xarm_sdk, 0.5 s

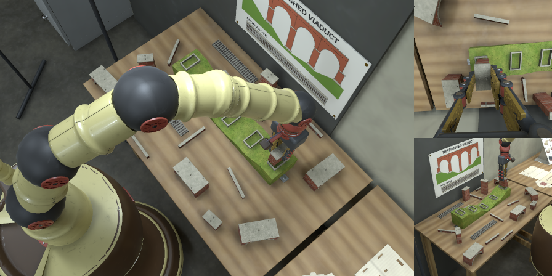R 636 -223 170, -1 0 -100, 3 100 0, 31. Base. Camera 223 -429 1298, 22 31 -93, 78 -63 -3
arm.set_servo_cartesian([635.7, -223.3, 169.9, 180.0, -0.3, 178.0])
arm.set_gripper_position(197)
base.move(0.0, 0.0, 0.0)

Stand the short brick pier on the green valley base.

arm.set_servo_cartesian([637.7, -228.7, 166.4, 180.2, -0.1, 179.6])
arm.set_gripper_position(141)
base.move(0.1, 0.2, 0.0)
